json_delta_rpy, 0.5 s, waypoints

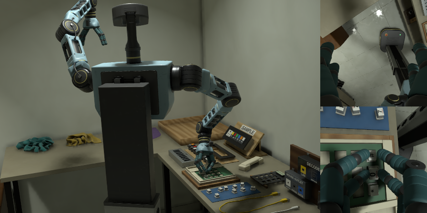R 313 -255 69, -59 -6 -81, -44 86 25, 9, tips 19 -13 131, 19 12 131, -19 13 132, -19 -13 131. L 470 347 710, 0 0 -100, 0 -100 0, 112, tips 19 66 131, 19 -66 131, -19 -66 131, -19 66 131. Base. Camera -1552 -482 836, 95 22 -22, 22 -97 -6

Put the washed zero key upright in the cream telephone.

{"right": {"position": {"x": 2.8, "y": 0.1, "z": -6.8}, "rotation": {"roll": -0.2, "pitch": 0.0, "yaw": -0.3}, "index": {"index_x": 0.0, "index_y": -0.2, "index_z": 0.3}, "middle": {"middle_x": 0.0, "middle_y": -8.9, "middle_z": -4.0}, "ring": {"ring_x": 0.0, "ring_y": 9.0, "ring_z": -3.0}}, "left": {"position": {"x": -0.1, "y": 0.0, "z": 0.0}}, "base": {"forward": -0.1, "left": 0.0, "turn_left": 0.0}}
